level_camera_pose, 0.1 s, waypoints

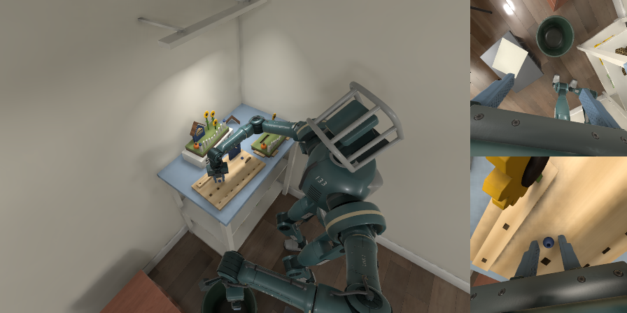R -146 1021 731, 0 100 0, 98 0 17, 33. L -44 821 165, 0 100 0, -7 0 100, 110. Base. Camera 1060, -4 75 66, 100 6 0
R464755433500600500598500517033 L489705291500600500493500600110 B500500500

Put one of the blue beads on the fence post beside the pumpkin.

R464756433499600499598501518033
